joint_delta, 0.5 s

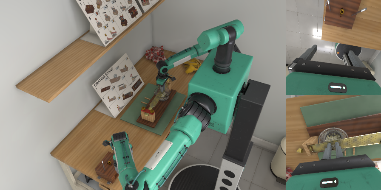R joints 50 52 -77 102 62 -76 -133, 514 -290 112, 0 0 -100, -6 100 0, 15. L joints 31 82 -58 126 68 -74 46, 378 406 201, -1 0 -100, 1 -100 0, 110. Torso joints 841. Base. Camera -178 1010 1483, 40 -60 -69, -86 -51 -6

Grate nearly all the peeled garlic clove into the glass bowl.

R495530505488514517462498 L501499500500500498500500 B500500500
